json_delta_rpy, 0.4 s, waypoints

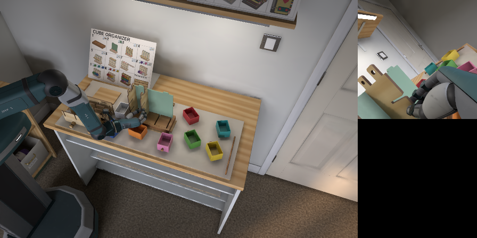R 475 518 128, 8 99 -10, 100 -8 2, 0, tips 15 39 124, 21 54 126, 4 54 125. Base. Camera 917 -260 1108, -19 62 -76, 94 33 3

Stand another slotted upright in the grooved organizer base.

{"arm": {"position": {"x": 0.1, "y": 0.2, "z": -1.2}, "grip": 0.05, "thumb": {"thumb_x": 0.5, "thumb_y": -3.3, "thumb_z": 0.1}, "index": {"index_x": -0.2, "index_y": 3.3, "index_z": -0.3}, "middle": {"middle_x": -0.5, "middle_y": 3.3, "middle_z": -0.2}}, "base": {"forward": 0.2, "left": 0.0, "turn_left": 0.0}}
